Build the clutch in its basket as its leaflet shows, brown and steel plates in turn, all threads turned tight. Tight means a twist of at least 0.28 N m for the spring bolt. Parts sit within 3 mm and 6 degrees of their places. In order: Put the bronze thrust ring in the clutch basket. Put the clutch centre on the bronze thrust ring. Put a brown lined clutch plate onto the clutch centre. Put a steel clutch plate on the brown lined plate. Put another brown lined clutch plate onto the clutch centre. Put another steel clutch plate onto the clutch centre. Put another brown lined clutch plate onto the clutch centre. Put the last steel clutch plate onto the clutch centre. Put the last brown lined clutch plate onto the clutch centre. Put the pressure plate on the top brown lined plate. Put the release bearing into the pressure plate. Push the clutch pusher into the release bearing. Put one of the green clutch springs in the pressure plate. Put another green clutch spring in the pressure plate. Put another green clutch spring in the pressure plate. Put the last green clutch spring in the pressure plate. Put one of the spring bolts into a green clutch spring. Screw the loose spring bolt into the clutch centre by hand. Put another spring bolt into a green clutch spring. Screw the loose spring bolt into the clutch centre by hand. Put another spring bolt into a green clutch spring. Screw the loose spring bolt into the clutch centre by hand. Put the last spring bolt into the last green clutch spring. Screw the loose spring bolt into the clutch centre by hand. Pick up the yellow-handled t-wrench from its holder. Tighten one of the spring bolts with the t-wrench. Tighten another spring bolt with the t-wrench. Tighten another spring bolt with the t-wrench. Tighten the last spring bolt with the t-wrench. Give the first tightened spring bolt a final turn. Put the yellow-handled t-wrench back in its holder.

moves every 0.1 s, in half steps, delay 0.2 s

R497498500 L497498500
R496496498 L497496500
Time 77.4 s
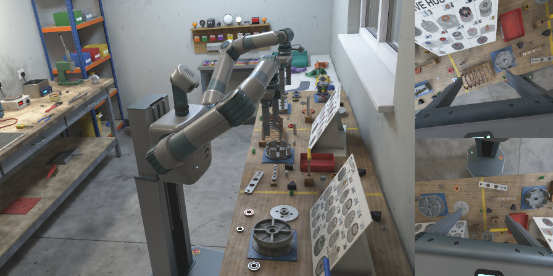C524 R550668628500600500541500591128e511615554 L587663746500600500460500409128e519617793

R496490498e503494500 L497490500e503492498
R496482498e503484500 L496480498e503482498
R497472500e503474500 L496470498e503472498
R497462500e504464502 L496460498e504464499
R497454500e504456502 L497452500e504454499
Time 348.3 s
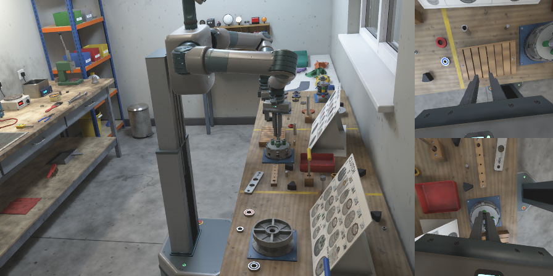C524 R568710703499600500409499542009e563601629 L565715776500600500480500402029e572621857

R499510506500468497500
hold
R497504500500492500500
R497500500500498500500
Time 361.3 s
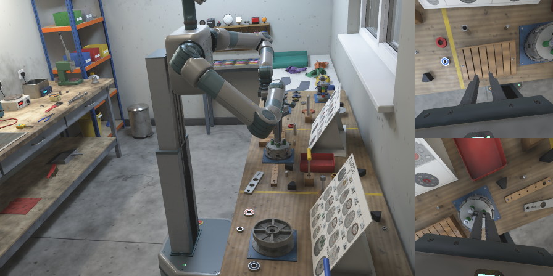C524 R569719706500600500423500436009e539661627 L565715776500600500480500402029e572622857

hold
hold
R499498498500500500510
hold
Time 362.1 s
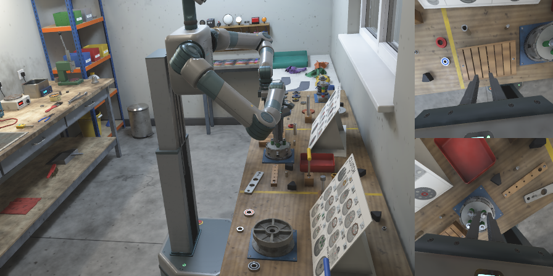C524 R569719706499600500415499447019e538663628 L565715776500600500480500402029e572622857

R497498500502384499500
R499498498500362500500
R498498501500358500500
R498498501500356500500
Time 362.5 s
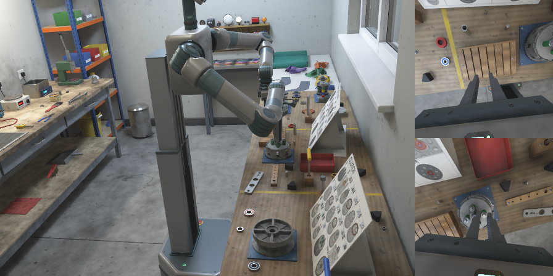C524 R569719706500600500456500410019e542657626 L565715776500600500480500402029e572622857

R497498500500356500500e533440491
R494498499501354502500
R497498500501354502500
R496498501501356502500
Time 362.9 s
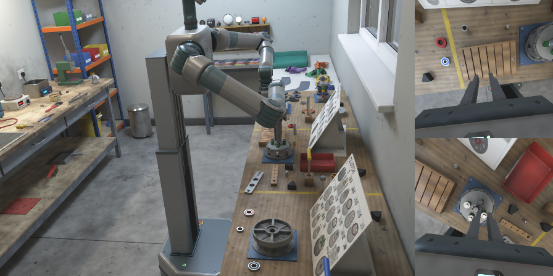C524 R569719706500600499530499405019e546649625 L565715776500600500480500402029e572622857

R497498500502356499500
R494498499501356502500
R496498498501356502500e527442503
R496498498500356500500
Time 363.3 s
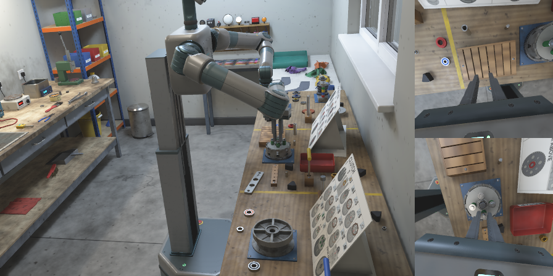C524 R569719706500600500593499462019e551640625 L565715776500600500480500402029e572622857

R498498497500356500500
R496498498500354500500
R496496498501354502500
R496498498501356502500
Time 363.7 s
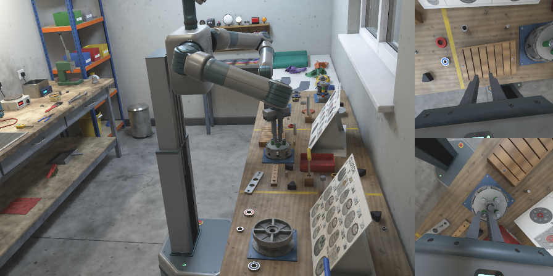C524 R568719706500600500589500546019e555630625 L565715776500600500480500402029e572622857

R498498497500356500500
R498498497500356500500e521448515
R498498497500354500500
R499498498500356500500
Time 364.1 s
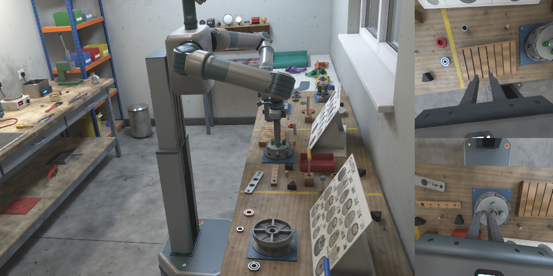C524 R568719706500600500521500598019e559622627 L565715776500600500480500402029e572622857

R499498498500356500500
R499498498500356500500
R498498497500380500500
R498498497500428500500
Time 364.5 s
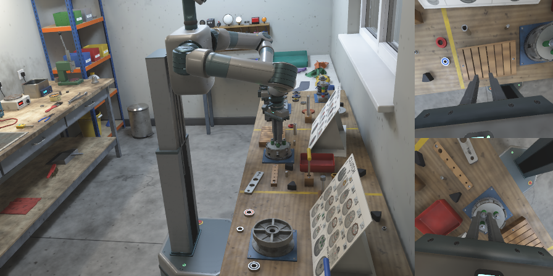C524 R569719706500600500439500579019e562614630 L565715776500600500480500402029e572622857

R498498497500470500500
hold
hold
hold
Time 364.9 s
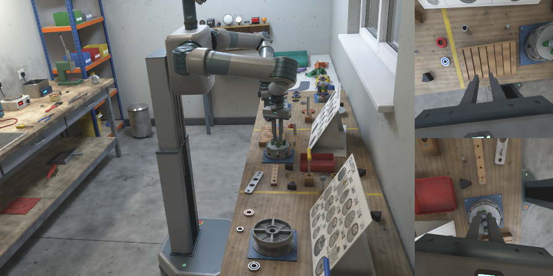C524 R569719706500600500411500546019e563609632 L565715776500600500480500402029e572622857

R497498500500502500481
hold
hold
hold
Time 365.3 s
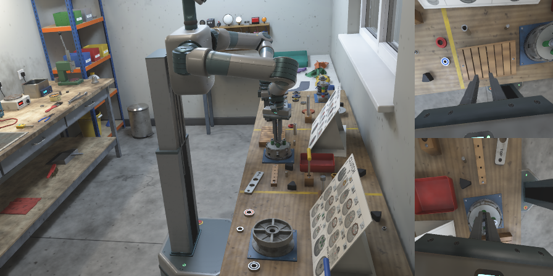C524 R569719706500600500412500547009e563609632 L565715776500600500480500402029e572622857

R497498500500526500500e499504498
R497498500500572500500
R497498500500614500500
R497498500500636500500
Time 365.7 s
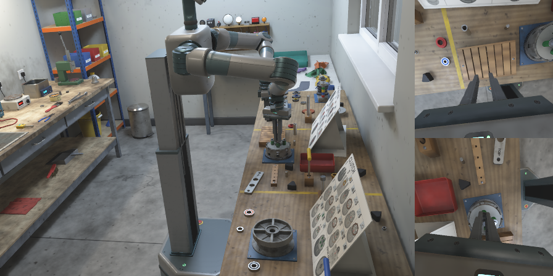C524 R569719706500600500416500554009e563609632 L565715776500600500480500402029e572622857

R497500500500642500500
R497500500500644500500e484544485
R497500500500646500500
R497498500500646500500
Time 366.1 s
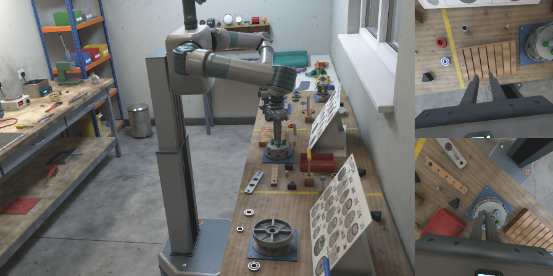C524 R568719706500600500479500598009e561616629 L565715776500600500480500402029e572622857

R497498500500646500500
R498498501499644498500
R498500501499644498500
R498500501500644497500
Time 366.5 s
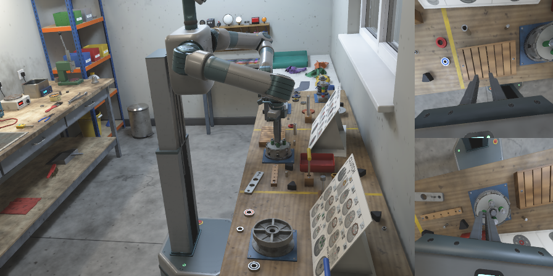C524 R568719706500600500570500571009e557626626 L565715776500600500480500402029e572622857

R498500501502646499500e478548494
R498500501502646499500
R500498500502644499500
R499500498500644500500
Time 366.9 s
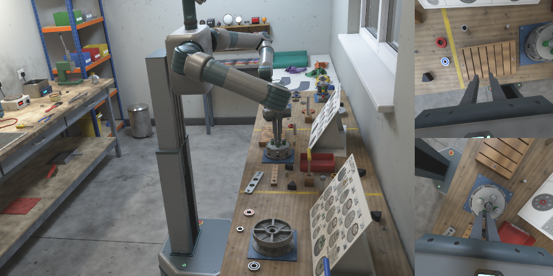C524 R569719706500600500600500503009e554633625 L565715776500600500480500402029e572622857

R499500498500644500500
R499500498500646500500
R499498498499646498500
R499498498499644498500e474550504
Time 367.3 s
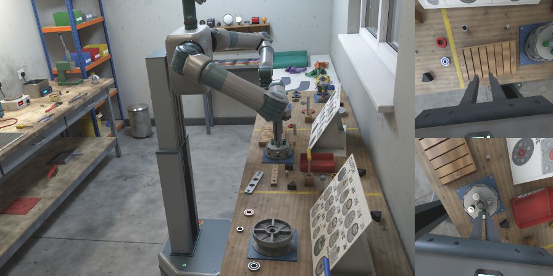C524 R569719706499600500567500425009e550642624 L565715776500600500480500402029e572622857

R497500500499644498500
R497500500500644500500
R497500500500644500500
R497500500500644500500
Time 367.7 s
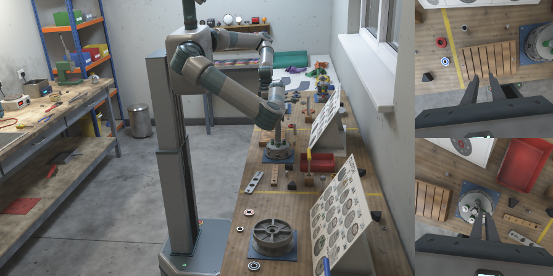C524 R569719706500600500486499401009e545651625 L565715776500600500480500402029e572622857

R497500500499620498500
R497500500499574498500
hold
hold
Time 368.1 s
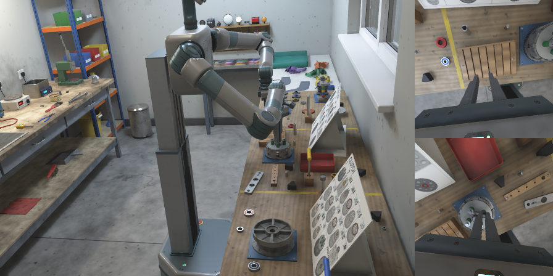C524 R569719706500600500417499444009e538663628 L565715776500600500480500402029e572622857

hold
hold
R497498500500500500510
hold
hold
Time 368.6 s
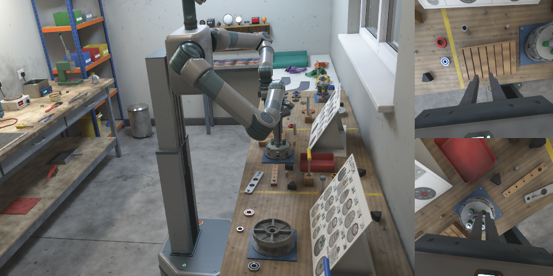C524 R569719706500600500415499447009e538663628 L565715776500600500480500402029e572622857

R499498498
R499498498502474499500
R499498498502430499500e521464488
R499498498500388500500
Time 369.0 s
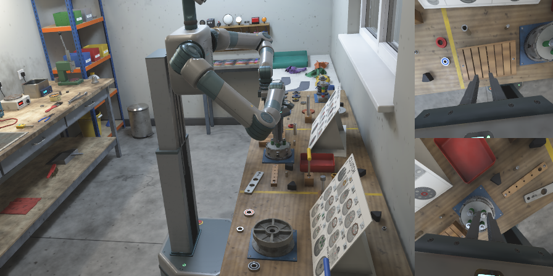C524 R569719706500600499415499447019e538663628 L565715776500600500480500402029e572622857

R499498498500368500500
R497500500500362500500
R497498500501362502500
R496498501501362502500
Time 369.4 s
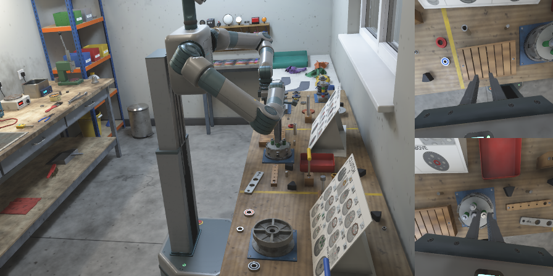C524 R569719706500600499464499407019e542656626 L565715776500600500480500402029e572621857

R497498500501362502500
R496498501502360499500
R497498500502360499500e529442496
R497498500500360500500
